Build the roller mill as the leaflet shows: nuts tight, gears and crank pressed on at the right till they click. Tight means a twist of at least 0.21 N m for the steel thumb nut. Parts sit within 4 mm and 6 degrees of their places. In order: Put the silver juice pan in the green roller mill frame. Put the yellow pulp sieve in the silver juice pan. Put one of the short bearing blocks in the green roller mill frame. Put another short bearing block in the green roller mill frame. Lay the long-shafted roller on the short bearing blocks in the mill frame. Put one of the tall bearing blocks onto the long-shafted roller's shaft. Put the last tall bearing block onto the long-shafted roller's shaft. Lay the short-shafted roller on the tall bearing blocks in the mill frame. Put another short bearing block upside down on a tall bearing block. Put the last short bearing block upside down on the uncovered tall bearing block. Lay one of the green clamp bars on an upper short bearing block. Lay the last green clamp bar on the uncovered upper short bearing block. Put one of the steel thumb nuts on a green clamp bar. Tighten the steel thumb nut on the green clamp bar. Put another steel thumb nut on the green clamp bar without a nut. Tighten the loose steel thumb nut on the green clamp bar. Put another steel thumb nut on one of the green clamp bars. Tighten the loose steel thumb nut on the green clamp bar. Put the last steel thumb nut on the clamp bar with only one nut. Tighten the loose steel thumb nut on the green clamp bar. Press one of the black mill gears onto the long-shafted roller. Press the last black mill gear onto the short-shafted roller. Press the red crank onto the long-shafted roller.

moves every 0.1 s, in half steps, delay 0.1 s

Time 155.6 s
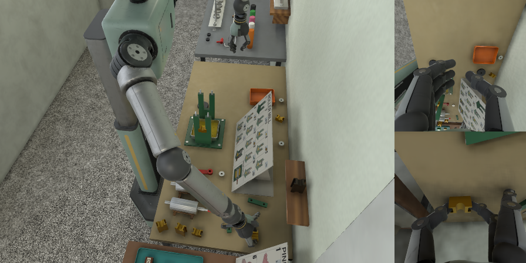C551 R542809360545589497507500600031t500475645i523588641m500523647r477591639e471680368 L539734578500600500599500486020t500520645i523482647m500482647r477482647e497640633

Rt500488500i500507495m500511500r500509493
Rt500492500i500508494
Rt500496500i500508493m500504500r500507494
Ri500508494
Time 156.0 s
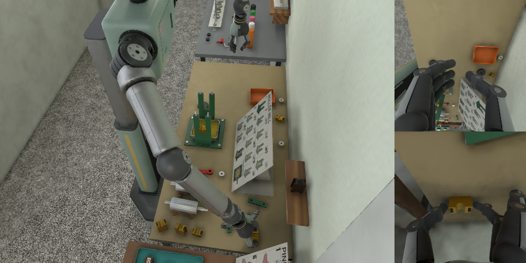C551 R542809360545589497507500600051t500465645i523596635m500533647r477600632e471680368 L539734578500600500599500486020t500520645i523482647m500482647r477482647e497640633

Ri500506495
Rr500504497
Ri500502498
Rr500503497
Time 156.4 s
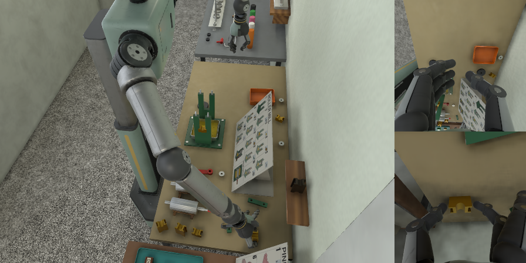C551 R542809360545589497507500600051t500465645i523602630m500534647r477602630e471680368 L539734578500600500599500486020t500520645i523482647m500482647r477482647e497640633

Rr500501499
R494490501500502500500t500504500m500497500
R486474502502506502500t500505500m500495500
R484464502507524505500t500505500
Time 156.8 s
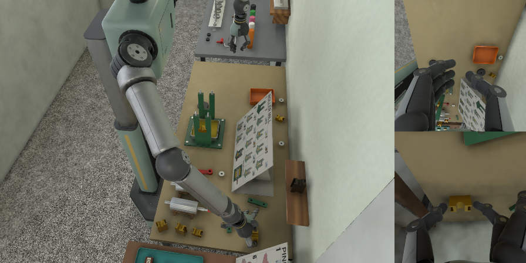C551 R541806360545589496509500600047t500467645i523602629m500532647r477603629e469677366 L539734578500600500599500486020t500520645i523482647m500482647r477482647e497640633

R489466506514552512500t500501500m500499500e498470486
R498472510517572518500t500505499i500498502m500494499r500498502
R504474512517578518500t500502500i500501500m500499500r500499500
R506476511513580516500t500502500i500500501m500497500
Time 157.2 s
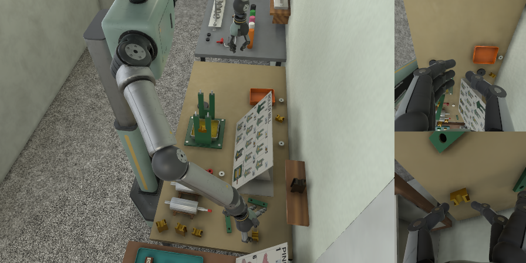C551 R540799361531594489555492583039t500470645i523602629m500527646r477602630e470673365 L539734579500600500599500486020t500520645i523482647m500482647r477482647e497640633

R508478511508580515500t500505499i500497503m500493499r500497502
R510478513506580513500t500501500i500499500m500499500r500502499e544506526
R510480515501582510500i500501499m500501500r500501500e549508531
R514484514497580509500r500502499e552514539
